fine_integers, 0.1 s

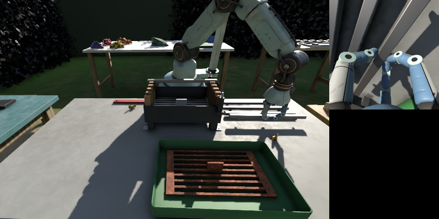R 408 285 37, -14 2 -99, 98 -15 -14, 12, tips 0 -20 146, 5 9 140, -6 9 141. Base. Camera 996 -228 451, -86 8 -50, 10 99 -2
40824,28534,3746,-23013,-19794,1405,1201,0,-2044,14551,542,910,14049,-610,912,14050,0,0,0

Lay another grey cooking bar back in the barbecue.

40823,28535,4946,-23006,-19787,1408,0,0,429,13206,-1054,-570,12684,1001,-559,12690,-1,-2,0
